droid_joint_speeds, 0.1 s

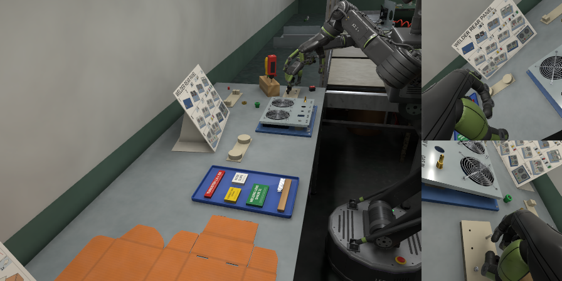R joints 72 65 -79 88 108 -52 -41, 516 -299 65, 3 4 -100, 57 82 4, 7, tips 17 31 107, 18 63 108, 6 43 74, -9 40 66, -21 39 59. L joints 127 69 -90 122 91 -90 54, 403 265 329, -1 -1 -100, -100 1 1, 61, tips 14 -6 125, 19 -31 88, 4 -132 119, -9 -33 68, -19 -34 62. Torso joints 423. Base. Camera 315 1497 690, 33 -82 -47, -94 -34 -7

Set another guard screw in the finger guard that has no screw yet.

[-0.16, 0.04, -0.02, -0.13, 0.22, 0.08, -0.47, 0.93, 0.000, 0.000, 0.000, 0.000, 0.000, 0.000, 0.000, 0.000, 0.000, 0.000, 0.000, 0.000, 0.000, 0.000, 0.000, 0.00, 0.00, 0.00, 0.00, 0.00, 0.00, 0.00, 0.37, 0.000, 0.000, 0.000, 0.000, 0.000, 0.000, 0.000, 0.000, 0.000, 0.000, 0.000, 0.000, 0.000, 0.000, 0.000, 0.000, 0.000, 0.000, 0.00]
